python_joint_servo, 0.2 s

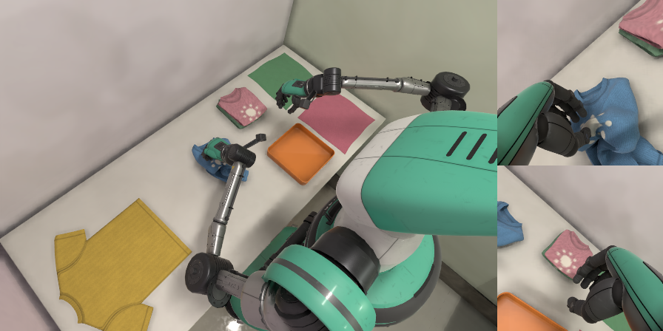R joints 41 81 -43 130 54 -63 47, 446 -271 195, 0 -1 -100, 100 8 0, 21, tips 15 28 125, 21 64 125, 4 64 125, -13 65 122, -28 67 109. L joints 43 19 -60 100 8 -80 58, 504 -11 75, 6 -1 -100, -100 6 -6, 16, tips 15 -34 123, 21 -65 124, 4 -65 125, -12 -63 121, -28 -65 109. Torso joints 276. Base. Camera 140 344 992, 26 -39 -88, -71 -69 10
right.servo_j([0.721, 1.420, -0.749, 2.268, 0.938, -1.091, 0.826])
right.gripper.move(0.021)
right.move_thumb(0.015, 0.028, 0.125)
right.move_index(0.021, 0.064, 0.125)
right.move_middle(0.004, 0.064, 0.125)
right.move_ring(-0.013, 0.065, 0.122)
right.move_little(-0.028, 0.067, 0.109)
left.servo_j([0.742, 0.329, -1.056, 1.744, 0.134, -1.394, 1.018])
left.gripper.move(0.016)
left.move_thumb(0.015, -0.034, 0.123)
left.move_index(0.021, -0.065, 0.124)
left.move_middle(0.004, -0.065, 0.125)
left.move_ring(-0.012, -0.063, 0.121)
left.move_little(-0.028, -0.065, 0.109)
torso.move(0.276)
base.move(0.000, 0.000, 0.000)

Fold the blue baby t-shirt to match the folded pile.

right.move_thumb(0.015, 0.028, 0.124)
right.move_middle(0.004, 0.065, 0.125)
right.move_little(-0.027, 0.068, 0.110)
left.servo_j([0.752, 0.421, -1.012, 1.858, 0.257, -1.393, 0.904])
left.gripper.move(0.030)
left.move_thumb(0.015, -0.023, 0.125)
left.move_index(0.021, -0.069, 0.125)
left.move_middle(0.004, -0.070, 0.126)
left.move_ring(-0.012, -0.071, 0.121)
left.move_little(-0.028, -0.073, 0.109)
